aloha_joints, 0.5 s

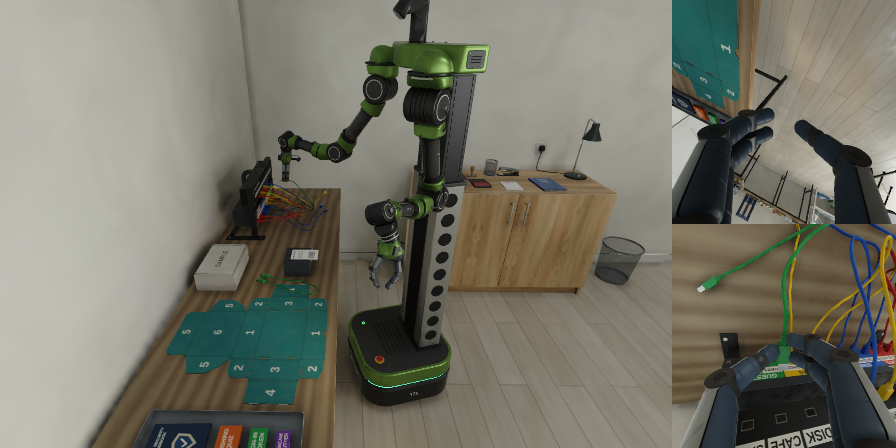R joints 48 29 69 -17 -75 -129, 477 -660 955, 12 20 -97, 8 97 21, 7, tips 0 -13 145, 12 11 147, -12 12 147. L joints 33 -23 128 -28 -111 -35, 281 427 961, 33 34 -88, -94 6 -33, 22, tips 0 20 146, 12 -19 147, -12 -19 147. Torso joints 746. Base. Camera 662 1357 1706, -21 -86 -46, -97 24 -1
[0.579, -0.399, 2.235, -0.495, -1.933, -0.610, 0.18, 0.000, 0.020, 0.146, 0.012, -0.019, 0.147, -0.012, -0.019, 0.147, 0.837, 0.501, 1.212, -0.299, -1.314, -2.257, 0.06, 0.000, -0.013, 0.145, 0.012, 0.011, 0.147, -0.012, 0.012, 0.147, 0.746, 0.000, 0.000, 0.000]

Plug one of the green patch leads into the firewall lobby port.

[0.579, -0.400, 2.235, -0.495, -1.933, -0.610, 0.17, 0.000, 0.020, 0.146, 0.012, -0.019, 0.147, -0.012, -0.019, 0.147, 0.737, 0.528, 0.884, -0.629, -1.024, -1.843, 0.00, 0.000, -0.004, 0.142, 0.012, 0.005, 0.144, -0.012, 0.003, 0.144, 0.746, 0.000, 0.000, 0.000]
